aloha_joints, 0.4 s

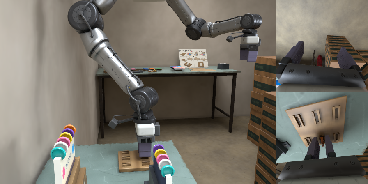R joints -44 13 14 85 27 -46 -31, 7 -414 37, 0 0 -100, -18 98 0, 19. L joints 36 18 -55 90 39 -98 52, 485 83 302, 0 0 -100, 0 100 0, 94. Torso joints 730. Base. Camera 50 -1130 387, -8 97 -21, 100 9 -1
[0.627, 0.317, -0.956, 1.577, 0.682, -1.709, 0.904, 1.00, -0.765, 0.221, 0.247, 1.483, 0.465, -0.802, -0.549, 0.21, 0.730, 0.000, 0.000, 0.000]

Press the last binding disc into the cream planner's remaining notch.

[0.627, 0.317, -0.956, 1.577, 0.683, -1.709, 0.904, 1.00, -0.765, 0.221, 0.247, 1.483, 0.465, -0.801, -0.550, 0.00, 0.730, 0.000, 0.000, 0.000]
